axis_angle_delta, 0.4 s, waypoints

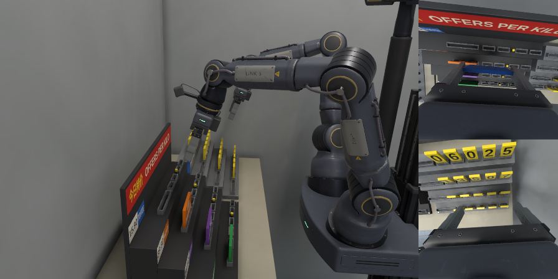R 433 -401 254, 34 0 -94, 0 -100 0, 110. L 536 134 284, 34 0 -94, 0 -100 0, 99. Base. Camera 421 1008 620, 7 -94 -33, -100 -8 2

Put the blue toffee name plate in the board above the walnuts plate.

right position: 0.0 0.0 0.0
left position: 3.2 8.1 0.4; rotation: 0.29 0.93 0.23 0.5; gripper: 9.1
base: 0.0 0.0 0.0
